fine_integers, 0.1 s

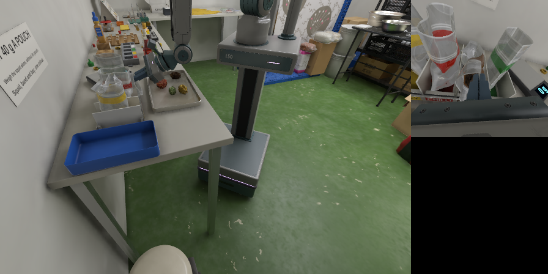R 490 -360 917, 48 -77 -41, -67 -63 39, 0. Base. Camera 1029 191 1236, -69 -30 -66, -40 92 0
48993,-35983,91695,20779,-6076,10433,47,0,0,0

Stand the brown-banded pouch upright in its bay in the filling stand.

49193,-36261,93395,21869,-6969,10377,0,16,-1,-3
